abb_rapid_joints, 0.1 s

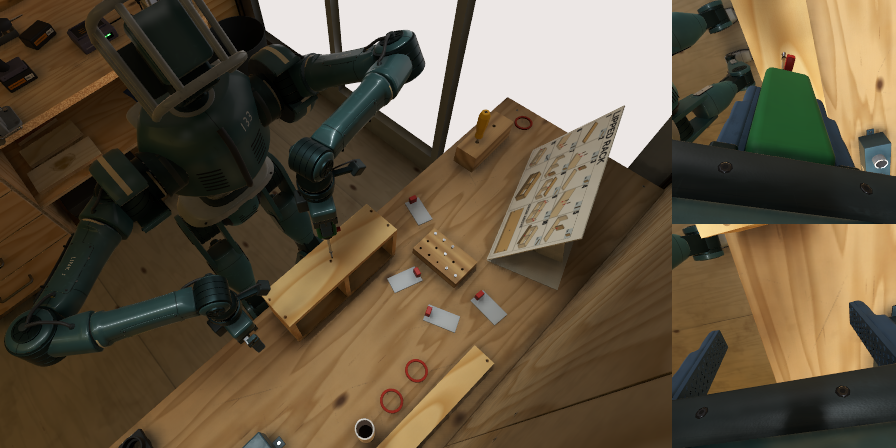R joints 98 59 -98 124 -87 87 -26, 372 -222 194, 0 0 -100, 100 1 0, 110. L joints 119 24 -94 105 -62 91 -40, 376 42 346, 1 -1 -100, 87 -50 1, 42. Torso joints 442. Base. Camera 767 -203 1147, -40 28 -87, 68 73 -8
T_ROB_R: MoveAbsJ [97.7,59.0,-97.8,124.1,-87.4,86.6,-25.6], vmax, fine, tool0;
T_ROB_R: g_MoveTo 110.0;
T_ROB_L: MoveAbsJ [119.4,23.8,-94.0,104.5,-62.4,90.7,-39.7], vmax, fine, tool0;
T_ROB_L: g_MoveTo 41.8;
Set_torso [441.8];
Set_base [0.0,0.0,0.0];

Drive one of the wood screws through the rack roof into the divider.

T_ROB_R: MoveAbsJ [97.7,59.0,-97.8,124.1,-87.4,86.6,-25.5], vmax, fine, tool0;
T_ROB_L: MoveAbsJ [118.8,22.9,-94.4,104.8,-63.1,89.8,-38.9], vmax, fine, tool0;
T_ROB_L: g_MoveTo 31.6;
Set_base [0.0,-0.2,0.0];
